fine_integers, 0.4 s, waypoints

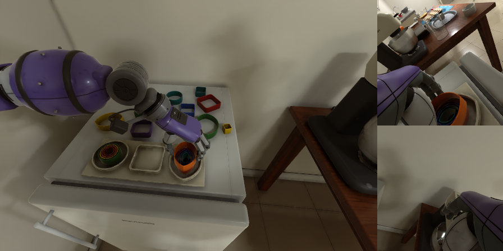R 468 -201 426, 0 0 -100, 100 0 0, 96, tips 15 -12 123, 21 106 124, 4 106 125, -13 107 122. L 395 151 55, 3 1 -100, -32 95 0, 56, tips 15 -11 124, 24 -82 125, 7 -82 126, -10 -43 56. Base. Head 26 45. Camera 177 36 401, 64 31 -70, 44 -90 0
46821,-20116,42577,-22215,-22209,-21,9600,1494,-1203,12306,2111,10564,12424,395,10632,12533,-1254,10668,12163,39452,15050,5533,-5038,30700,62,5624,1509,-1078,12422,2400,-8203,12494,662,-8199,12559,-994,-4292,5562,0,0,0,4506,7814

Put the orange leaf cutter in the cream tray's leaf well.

46832,-20119,42572,-22215,-22209,-19,9600,1492,-1200,12307,2112,10562,12425,393,10631,12533,-1256,10666,12164,39464,15045,3270,-5050,30698,53,4170,1592,-1935,12434,2361,-7828,12509,658,-7770,12510,-992,-4295,5554,-3,24,-3,4534,7814
